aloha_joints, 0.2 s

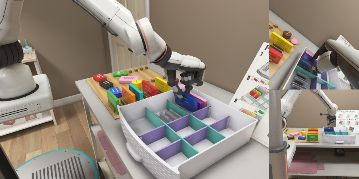R joints 48 33 95 60 39 -113, 628 -418 98, 20 -5 -98, 98 -1 20, 0, tips 21 51 176, 23 81 178, 9 65 89, -14 61 80, -31 60 72. Torso joints 482. Base. Camera 214 -832 406, 40 80 -45, 88 -47 -5
[0.834, 0.570, 1.661, 1.049, 0.687, -1.978, 0.00, 0.021, 0.051, 0.176, 0.023, 0.081, 0.178, 0.009, 0.065, 0.089, -0.014, 0.061, 0.080, -0.031, 0.060, 0.072, 0.482, 0.000, 0.000, 0.000]

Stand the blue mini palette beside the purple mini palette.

[0.839, 0.566, 1.674, 1.061, 0.688, -1.996, 0.00, 0.022, 0.064, 0.172, 0.025, 0.069, 0.174, 0.009, 0.065, 0.089, -0.015, 0.060, 0.080, -0.031, 0.060, 0.072, 0.482, 0.000, 0.000, 0.000]
